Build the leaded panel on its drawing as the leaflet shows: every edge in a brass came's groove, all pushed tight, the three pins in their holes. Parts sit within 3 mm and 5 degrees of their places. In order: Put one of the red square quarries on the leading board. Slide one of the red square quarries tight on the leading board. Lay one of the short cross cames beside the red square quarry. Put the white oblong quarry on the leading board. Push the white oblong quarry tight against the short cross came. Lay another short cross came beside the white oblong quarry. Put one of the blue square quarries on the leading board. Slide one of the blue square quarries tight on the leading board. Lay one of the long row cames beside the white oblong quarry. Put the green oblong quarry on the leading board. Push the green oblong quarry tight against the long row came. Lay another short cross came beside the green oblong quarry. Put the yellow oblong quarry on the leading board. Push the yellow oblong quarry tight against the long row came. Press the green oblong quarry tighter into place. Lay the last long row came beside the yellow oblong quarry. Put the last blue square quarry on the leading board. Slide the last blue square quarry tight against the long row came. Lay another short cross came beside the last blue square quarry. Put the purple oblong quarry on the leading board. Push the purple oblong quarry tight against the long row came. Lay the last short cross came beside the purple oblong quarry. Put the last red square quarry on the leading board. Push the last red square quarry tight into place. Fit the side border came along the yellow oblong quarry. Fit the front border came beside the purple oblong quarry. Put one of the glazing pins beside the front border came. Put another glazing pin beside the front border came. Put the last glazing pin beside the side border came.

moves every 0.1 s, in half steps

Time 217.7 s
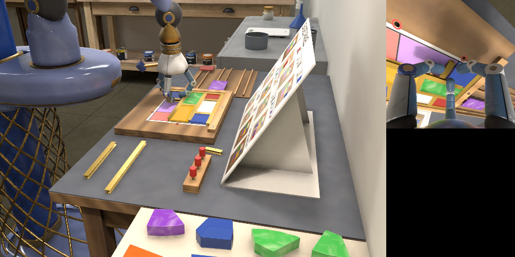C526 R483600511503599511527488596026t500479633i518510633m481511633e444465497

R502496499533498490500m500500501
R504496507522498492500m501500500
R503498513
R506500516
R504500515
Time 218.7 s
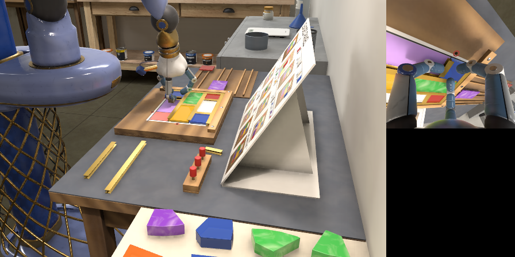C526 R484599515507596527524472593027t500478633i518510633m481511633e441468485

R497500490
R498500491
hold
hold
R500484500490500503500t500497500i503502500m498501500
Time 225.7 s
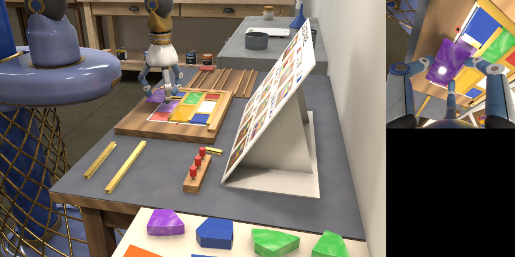C526 R476592498500600499597500474062t500456646i532520645m469520645e440459512

R501532502
R500522500
R500512500m504493498
hold
hold
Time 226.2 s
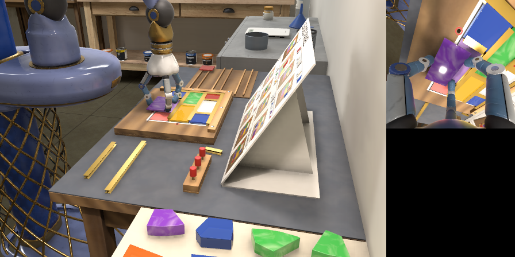C526 R476598498500600499597500474062t500456646i531519645m469520645e444462511

Rt500508499i497495499m503495499
Rt500503500i499498500m501498500
Rt500500501i500500501m500500501
Rt500499500i501501501m499501501
Rt500499500i502501501m498501501
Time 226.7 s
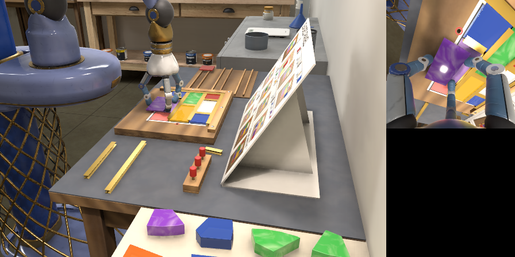C526 R476598498500600500597500474065t500453647i532520646m468521646e444462511

Rt500498500i503501501m498501501
Ri503501501m498501501
Rt500499500i503502501m498501501
Ri504502501m498501501
hold
R497500500i504502501m497502500
R490488495501494502500
R481478490501486502500
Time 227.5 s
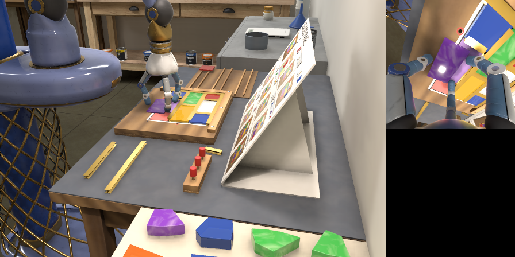C526 R476596497500600500597500476071t500452647i536522647m465523647e443461511

R463482481501472502500i502501500m498500500
R447494474501460504500t500501500i503501500m497500500
R440500470500456506500m496500500
R444502471500458506500i503501500m496501500
R465510483501472504500
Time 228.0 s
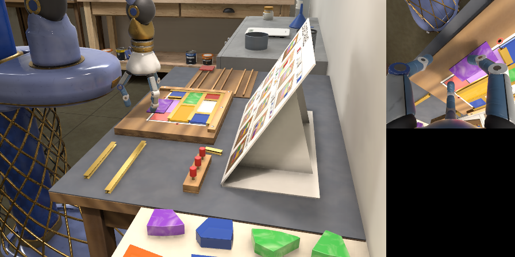C526 R462594491497600500599503511075t500453647i539523647m461523647e435457505

R486520493500488503500
R510516494
R528504492m499500500
R532502491i500501500
R530502493
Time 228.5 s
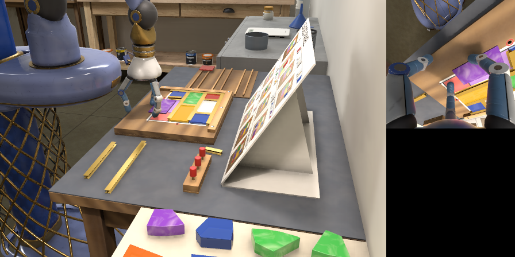C526 R465597489495600499599505516076t500453647i541522647m460523646e439460503

R526502494
R519502494
R512502495i500502500
Rm498502501
Ri500503500
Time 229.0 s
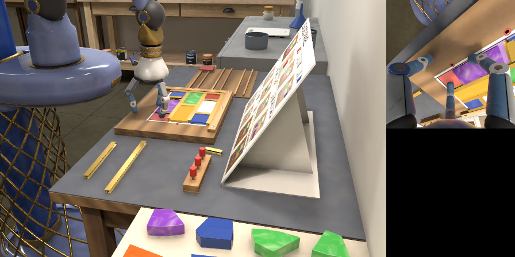C526 R469597487496600499599504516076t500453647i541522647m460522646e440461502

R501500502
R494500508m497503501
R486502517m498503500
R481502521i501500500
R484502521i500499500
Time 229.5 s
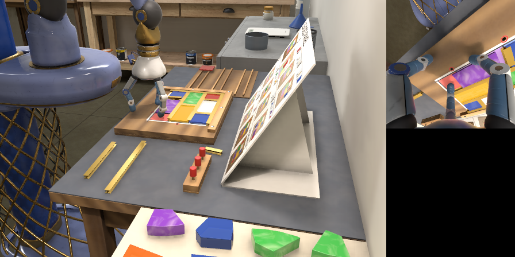C526 R466597490496600499599504516080t500453647i541525647m456526647e439460504

R493502519m502499500
R500500518i500499500m503498500
R503500519i501499500m504498500
R506502519
R506502519m503499500
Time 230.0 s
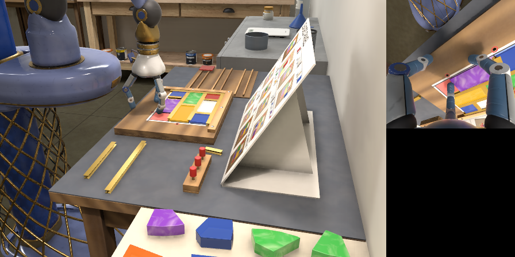C526 R466597495496600499599504516078t500453647i540523646m458524647e440459507

R504500517m503499500
hold
hold
hold
hold
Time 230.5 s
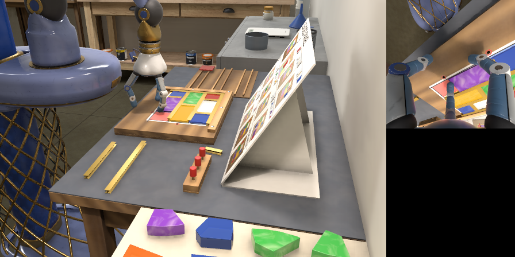C526 R467597498496600499599504516077t500453647i540523646m459523647e440459508

R499502493
R496502485
R495500488m501500500
hold
Rm499500500
hold
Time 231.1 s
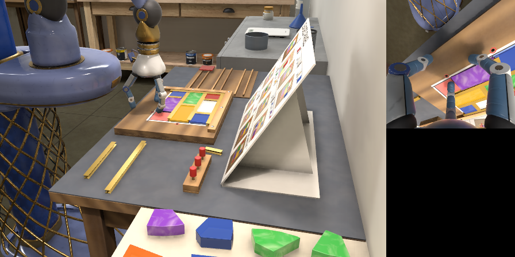C526 R466597496496600499599504516076t500453647i541523646m462523646e440459507

R502500499m498500501
R502500490
R501500483m498500501
R502502480m497500500
R504502480
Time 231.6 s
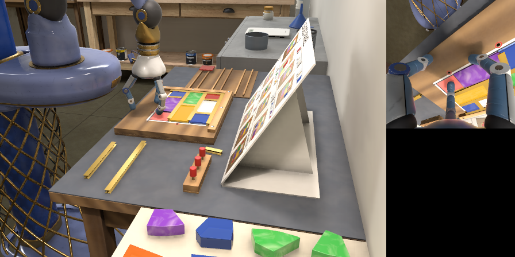C526 R467597492496600499599504516076t500453647i541523646m461523647e440460505

R510500487
R513500494m497501500
R513502497e510504505
R513500497m498502500
R509500498
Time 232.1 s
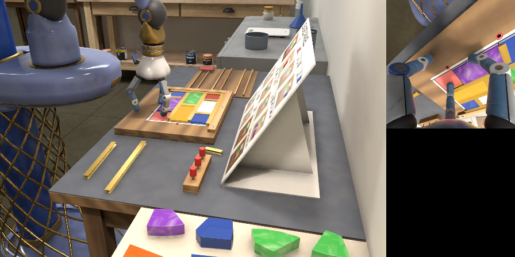C526 R470597490495600499599505516078t500453647i541522646m458523646e441461505

Rm499501500
Ri499502500m500501500
hold
R494500508
R486500517i498503500
R481500521i499501500m501500500
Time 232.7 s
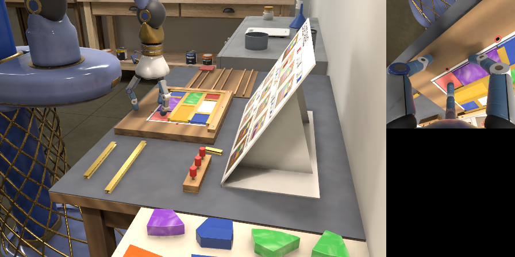C526 R468597492496600499599504516078t500453647i540524646m458524646e441460506

R483500520
R490500516i501499500
R500500516
R504500515
R505500512
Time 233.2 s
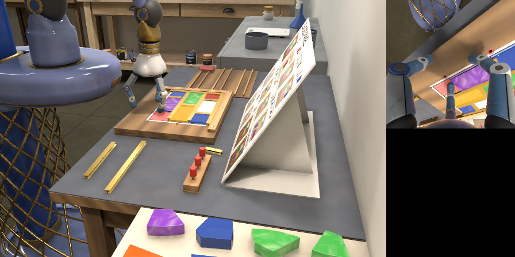C526 R467597497496600499599504516078t500453647i541523646m459524646e440459508

Rm501499500
R500500503
hold
R499500498
R498500491
R496500485
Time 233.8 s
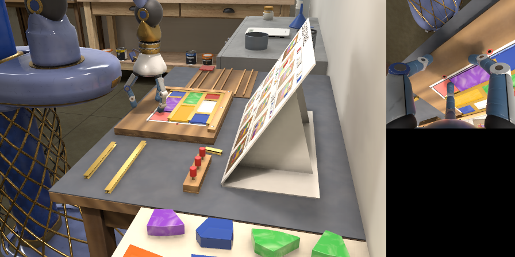C526 R467597497496600499599504516077t500453647i541523646m459523646e440459508

R497500487
hold
hold
hold
R499480498t500506497i495497497m505497497
R502462493500504500500t500510492i490495491m510495490
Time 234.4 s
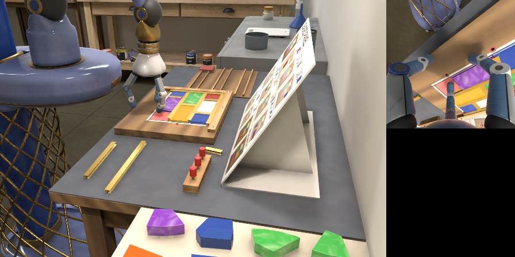C526 R466595495496600499599504516074t500455646i540523646m461522646e438458508

R512464477500524500500t500512488i489494488m511494487
R528476458503546500500t500512489i490494490m510494490
R540488445504562499500t500509494i491494494m509494495
R543498437503570500500i492495498m505497499
R545500433502574499500t500503499i497498499m504498499
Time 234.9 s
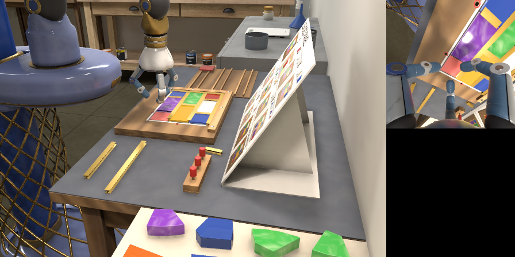C526 R474590483496600503596505471038t500472633i523513633m477513633e438459504

R547500434502574496500t500503499i497499499m503499499
R545500436502574496500t500495502i498499499m502499499
R545500436500574497500t500498500i496498499m504498499
R545500436500574497500t500502499i499500500m501500500
R545500436499574496500t500506498i499499499m501499499
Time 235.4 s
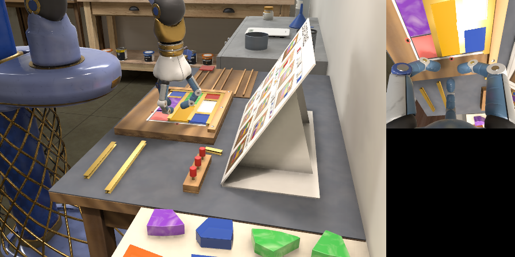C526 R487590465502600506553504415033t500471633i519511632m480512632e446466498

R545500436499574496500m501499500
R545500436499574496500t500502500i501500501m499500501
R545500436498574494500i499499500m501499500
R546502437496572495500t500501501i501501501m499501501
R545508438496570495500t500501500
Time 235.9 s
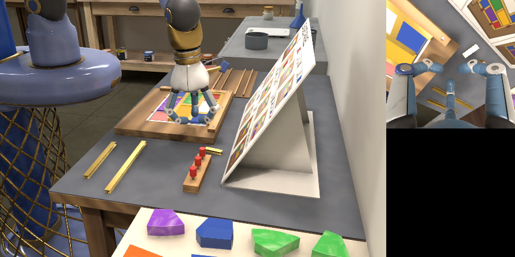C526 R499590447508600502484503401029t500476633i519511632m481511632e455476495

R538518446496564495500
R523530468497538497500
R508536491499512498500
R502524499
hold
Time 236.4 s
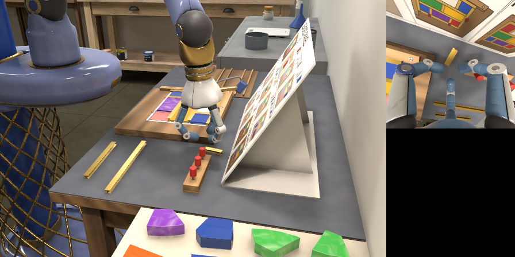C526 R505597439510600498455503411030t500477632i520512632m480512633e461485493

R498500501
R498500501
R500502500
R506512498
R515526496
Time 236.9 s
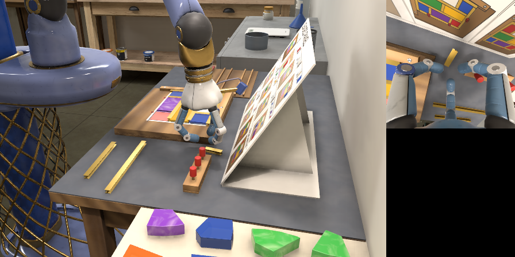C526 R505598439510599498455503411030t500477632i520512632m480512633e462486492

R515534496
R512534495499498498500
R507528496
R502518499
R500508500
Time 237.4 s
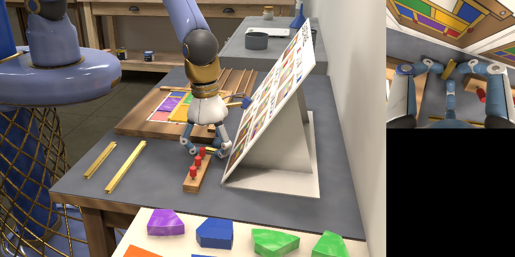C526 R508606438510599497456502410030t500477632i520512632m480512632e464492490

R500504500500500500500
Rm499500501
R501502502
Rt500503500i498499500m501499501
Rt500505500i496498500m503498501
hold
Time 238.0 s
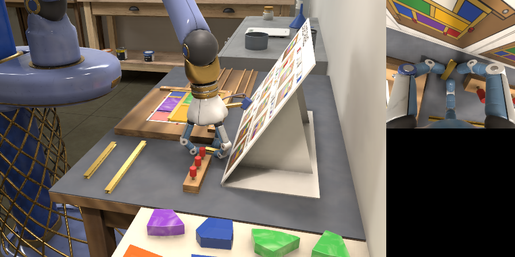C526 R508606438510599497456502410024t500480632i518511633m482510631e464492490

Rt500504500i496497500m503498501
Rt500503500i496497500m503498501
Rt500503500i496497500m503498501
Rt500499500i498499500m503498501
Rt500498500i501500500m503498501
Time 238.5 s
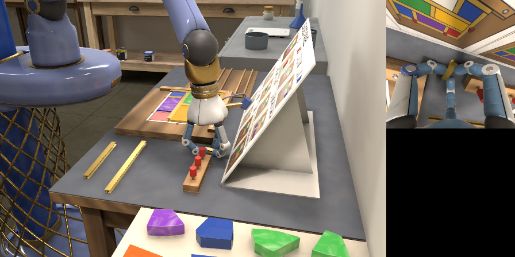C526 R508606438510599497456502410017t500482633i514508633m486508632e464492490

Rm501499501
Rt500503498i497498498m500500499
Rt500503499m500500499
Rt500503499
hold
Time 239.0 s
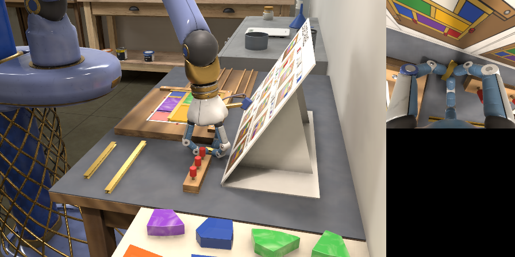C526 R508606438510599497456502410015t500483632i512508632m487508631e464492490

Ri499499500
hold
hold
R500498500
R500496500
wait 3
Rt500501500
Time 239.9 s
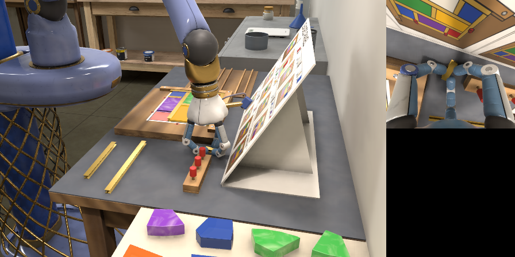C526 R508606438510599497456502410015t500483632i512508632m487508631e464492490

Rt500500499i500500501
Rt500499500i501501500m499501500
Rt500498500i502501500m498501500
Rt500497500i503501499m497502500
Rt500497500i503501500m497502500
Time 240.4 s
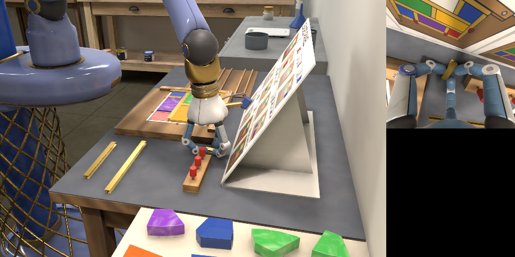C526 R508606438510599497456502410019t500480633i514509632m486509631e464492490

Rt500496500i506503500m495502501
hold
Ri504502500m497501501
Rm498501501
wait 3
Rm498501500
hold
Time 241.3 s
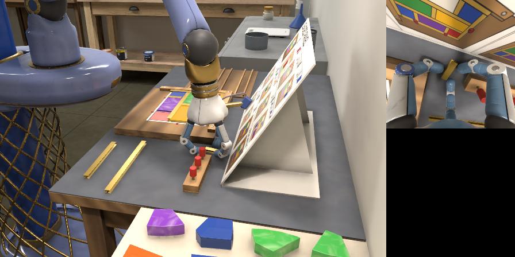C526 R508606438510599497456502410030t500476633i520512632m480512632e464492490

hold
Rm499500501
R500492500
R500480500
R500464500
R499448498m501500500
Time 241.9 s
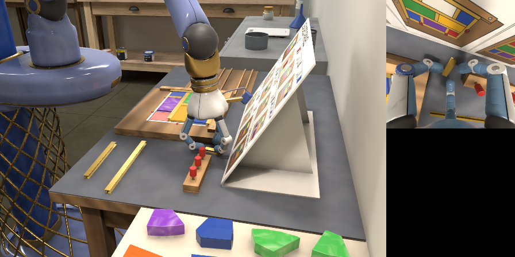C526 R508601438510599497456502410031t500476633i520512632m479512633e463489491

R491446502
R479462510
R479490510
R488518505e507508505
R497526500e511516501
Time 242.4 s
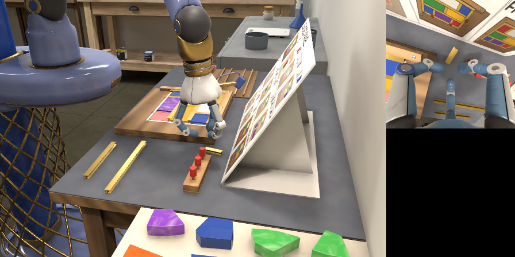C526 R504595440511599497456502410031t500476633i520512632m480512633e461484494

R501514502e506510498
R500502500e502502499
hold
R500500500
R503506497
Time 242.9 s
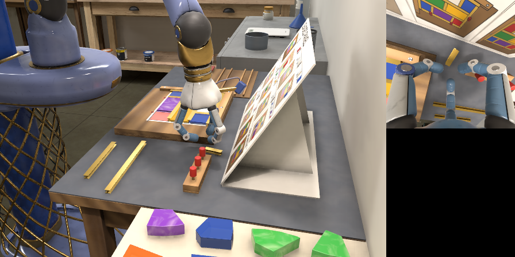C526 R505597440510599497456502410031t500476633i520512632m480512633e461485494

R510516494500502500500
R516526491
R516532494
R510528497
R506520498
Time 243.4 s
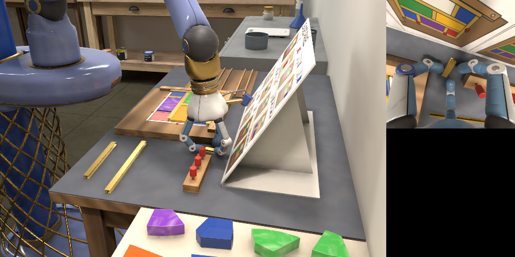C526 R508604438510599498455502411031t500476633i520512632m480512633e464491491

R500514497
hold
hold
hold
Rt500503500i498499500m503498500
Rt500505500i496497500m505497500
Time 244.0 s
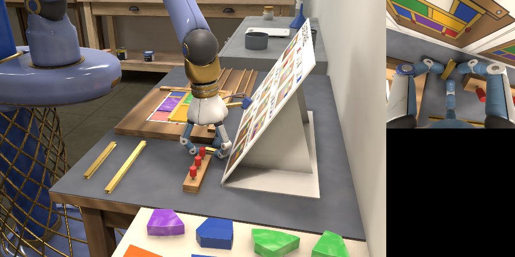C526 R508605438510599497455502411028t500478633i519511632m481511633e465492491

hold
Rt500504500i496497500m505497500
Rt500503500i496498500m505497500
Rt500503500i496498500m505497500
Rt500499500i496498500m505497500
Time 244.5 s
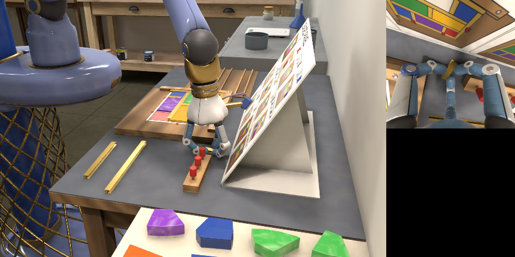C526 R508605438510599497455502411015t500483633i513508633m488507633e465492491

Ri496497500m500500499
Ri496497500
Ri495497500
Ri495497500
Ri495497499
